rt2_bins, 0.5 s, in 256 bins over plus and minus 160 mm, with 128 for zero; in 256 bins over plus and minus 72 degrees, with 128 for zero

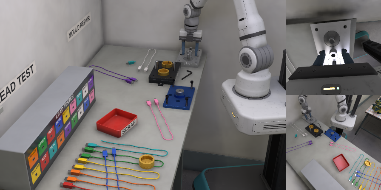R 251 -397 39, 0 0 -100, -94 34 0, 54. Camera 700 1520 881, -9 -87 -49, -99 11 -1

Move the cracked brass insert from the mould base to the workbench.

0 128 128 141 128 128 128 107
